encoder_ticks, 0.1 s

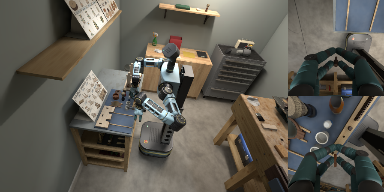R joints 83 9 -89 105 -97 87 67, 342 70 110, 0 7 -100, -88 -48 -3, 0, tips 18 -6 128, 19 5 127, -19 7 131, -19 -10 131. L joints 105 115 -84 136 -80 109 -68, 261 418 219, 0 0 -100, 0 -100 0, 0, tips 19 6 130, 19 -7 130, -19 -13 131, -19 12 131. Torso joints 691. Base. Camera 229 1178 1155, 1 -74 -67, -99 -11 11
2995,2155,1032,3248,943,3040,2811,0,18,-6,128,19,5,127,-19,7,131,-19,-10,131,3245,3356,1097,3592,1136,3284,1276,0,19,6,130,19,-7,130,-19,-13,131,-19,12,131,691,0,0,2048

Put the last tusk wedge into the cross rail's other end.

3020,2190,1040,3264,975,3065,2587,0,18,9,120,19,-17,112,-19,-24,110,-19,21,111,3245,3356,1098,3592,1136,3284,1276,0,19,4,129,19,-4,129,-19,-7,130,-19,7,130,691,0,0,2048
